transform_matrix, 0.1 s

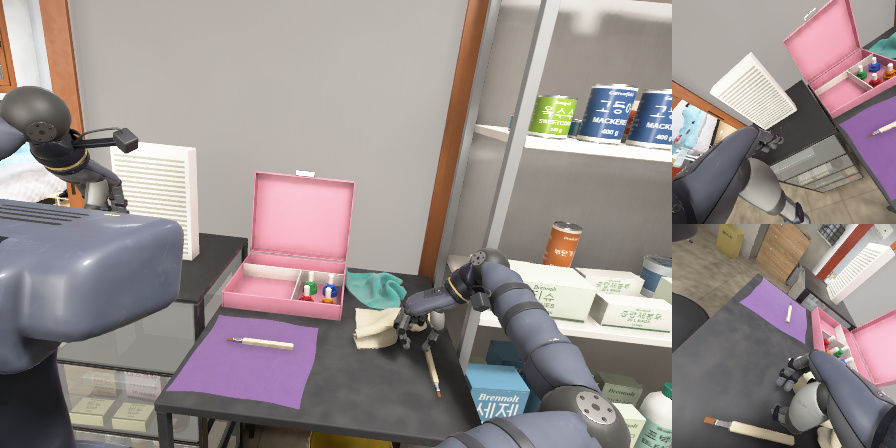R 487 -448 66, 0 1 -100, 33 94 0, 24, tips 15 27 124, 24 66 125, 7 66 125, -10 41 65, -22 39 60. L 482 147 287, 0 0 -100, -100 0 0, 96, tips 15 12 123, 21 -106 124, 4 -106 125, -13 -107 122, -28 -104 102. Base. Camera -154 -187 545, 94 -10 -33, -7 -99 9
right matrix: -0.944 0.331 -0.001 0.487 0.331 0.944 0.005 -0.448 0.003 0.005 -1.000 0.066; gripper: 0.024; thumb: 0.015 0.027 0.124; index: 0.024 0.066 0.125; middle: 0.007 0.066 0.125; ring: -0.010 0.041 0.065; little: -0.022 0.039 0.060
left matrix: 0.001 -1.000 -0.001 0.482 -1.000 -0.001 0.000 0.147 0.000 0.001 -1.000 0.287; gripper: 0.096; thumb: 0.015 0.012 0.123; index: 0.021 -0.106 0.124; middle: 0.004 -0.106 0.125; ring: -0.013 -0.107 0.122; little: -0.028 -0.104 0.102
base: 0.000 0.000 0.000

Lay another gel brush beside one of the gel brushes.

right matrix: -0.979 0.205 -0.002 0.482 0.205 0.979 0.005 -0.479 0.003 0.005 -1.000 0.059; ring: -0.010 0.041 0.066; little: -0.021 0.039 0.060
left matrix: 0.000 -1.000 -0.002 0.483 -1.000 0.000 0.000 0.147 0.000 0.002 -1.000 0.287
